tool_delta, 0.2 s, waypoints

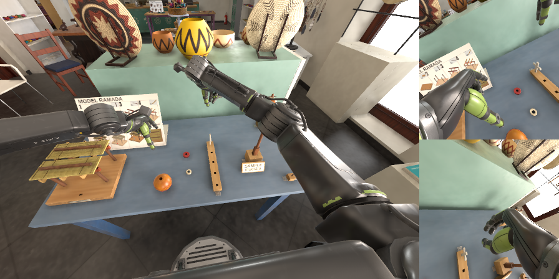R 0 367 568, -2 100 7, 54 -5 84, 16, tips 15 31 124, 24 62 125, 6 62 125, -10 40 66, -21 39 59. L -229 419 397, 25 97 4, 14 0 -99, 72, tips 15 12 123, 16 -105 124, 7 -44 75, -10 -40 66, -22 -39 59. Base. Head -8 48. Camera 1422, 0 74 67, 100 0 0

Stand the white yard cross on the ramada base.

R500500500500500500501t500500500i500501500m500500500r500501500l500500500 L500500500500500500500t500500500i500500500m499500501r500500500l500500499 B496491480
